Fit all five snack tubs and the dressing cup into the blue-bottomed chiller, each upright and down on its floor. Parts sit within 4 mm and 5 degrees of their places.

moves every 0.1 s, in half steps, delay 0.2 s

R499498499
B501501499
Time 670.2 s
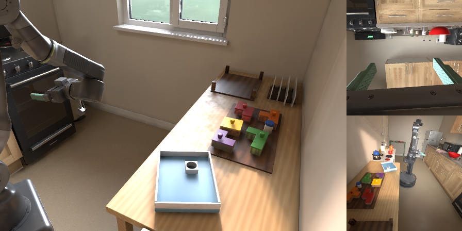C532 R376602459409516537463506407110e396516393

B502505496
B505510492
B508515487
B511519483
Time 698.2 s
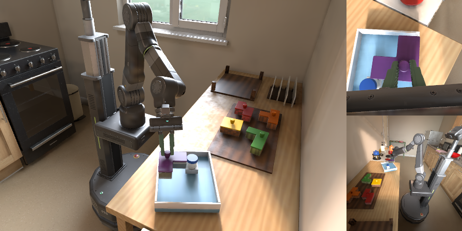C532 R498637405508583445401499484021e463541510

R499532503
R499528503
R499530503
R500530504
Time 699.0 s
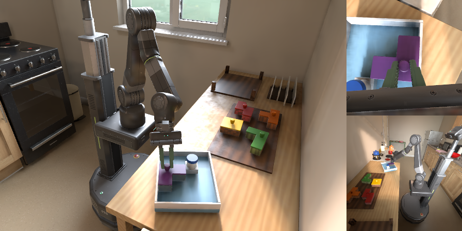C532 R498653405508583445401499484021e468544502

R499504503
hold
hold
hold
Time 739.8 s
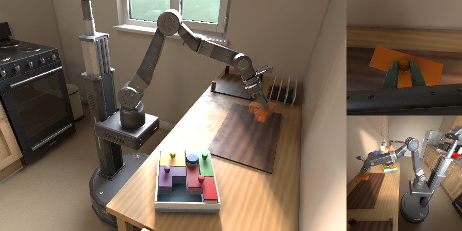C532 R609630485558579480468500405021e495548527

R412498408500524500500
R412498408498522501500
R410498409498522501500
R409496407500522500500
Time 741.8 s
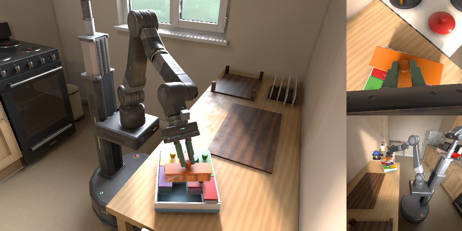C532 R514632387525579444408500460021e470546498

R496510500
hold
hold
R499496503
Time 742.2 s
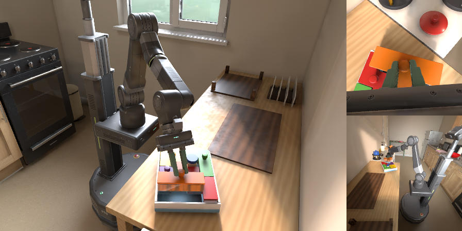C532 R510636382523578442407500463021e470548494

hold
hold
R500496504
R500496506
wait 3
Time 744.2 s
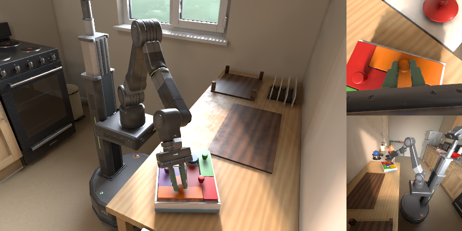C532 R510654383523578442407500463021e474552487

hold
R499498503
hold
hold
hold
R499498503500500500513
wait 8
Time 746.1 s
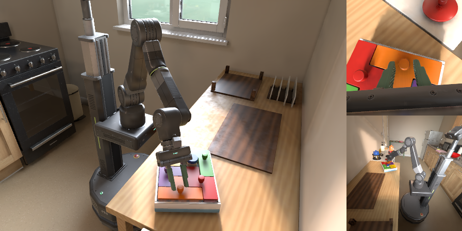C532 R509652385523579442407500463034e474552488

R479420556
R482430548
R486444536
R490458523
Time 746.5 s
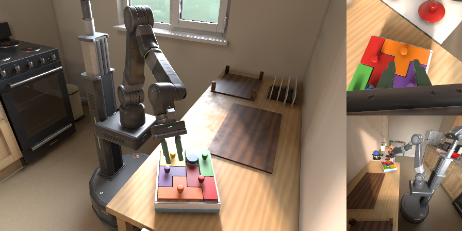C532 R504634397523578442407500463034e465543504

R494476513
R498490507
hold
hold
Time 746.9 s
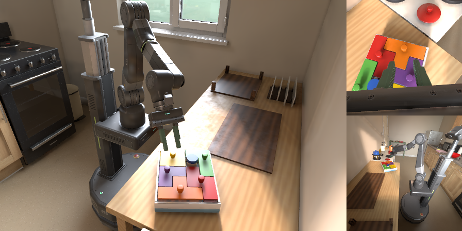C532 R503627401523578442407500463034e460540512

hold
hold
hold
R500500500
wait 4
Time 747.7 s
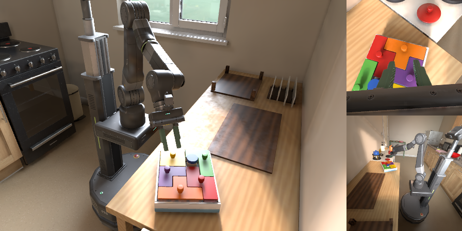C532 R503627401523579442407500463034e460540512

hold
hold
hold
hold
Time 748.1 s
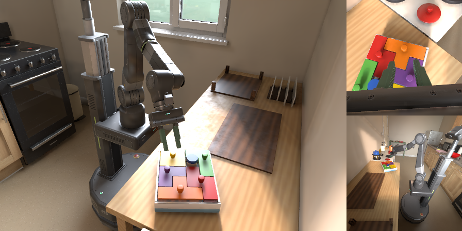C532 R503627401523579442407500463034e460540512

hold
hold
hold
hold
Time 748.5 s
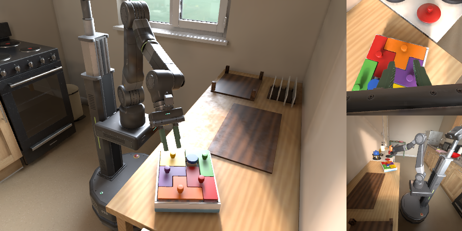C532 R503627401523579442407500463034e460540512

done
